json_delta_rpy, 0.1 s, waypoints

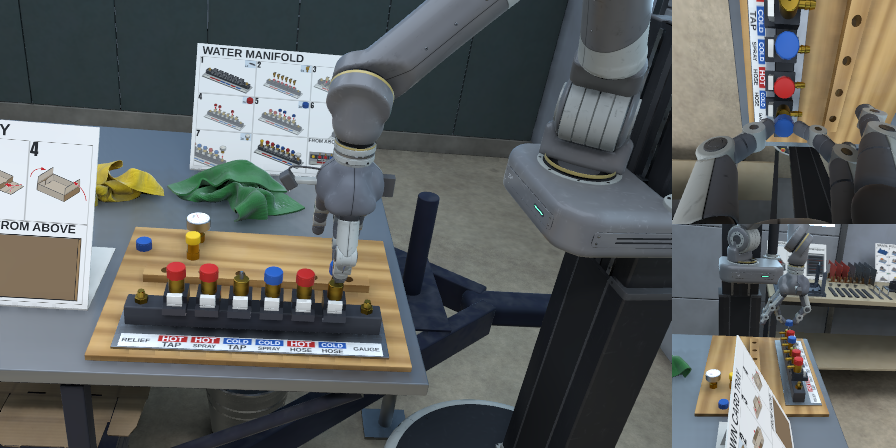R 504 139 149, 0 -2 -100, -9 -100 2, 22, tips 0 -24 175, 30 101 174, 0 22 178, -30 97 176. Camera 699 988 707, -18 -85 -49, -98 15 10

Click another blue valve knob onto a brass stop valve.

{"arm": {"position": {"x": 1.3, "y": -1.0, "z": -7.3}, "rotation": {"roll": 2.3, "pitch": 1.4, "yaw": 0.3}, "grip": 0.05, "thumb": {"thumb_x": 0.0, "thumb_y": 12.7, "thumb_z": -4.2}, "index": {"index_x": 0.0, "index_y": -0.5, "index_z": 0.3}, "middle": {"middle_x": 0.0, "middle_y": -20.0, "middle_z": -7.1}, "ring": {"ring_x": 0.0, "ring_y": -0.3, "ring_z": 0.2}}}
